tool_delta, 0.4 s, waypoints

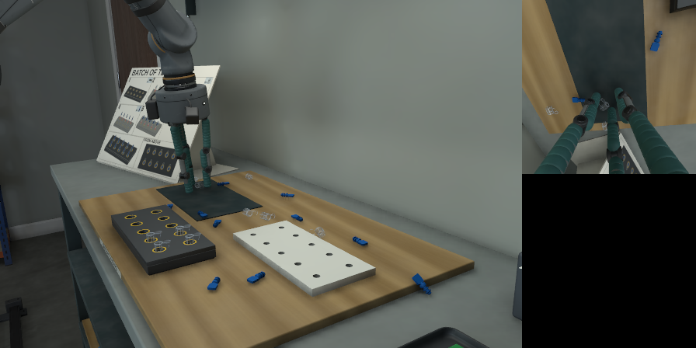R -149 247 918, 5 99 10, -47 11 -87, 33. Base. Camera 278, -1 25 97, 100 4 0

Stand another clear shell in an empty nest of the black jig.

R500500501500500500492
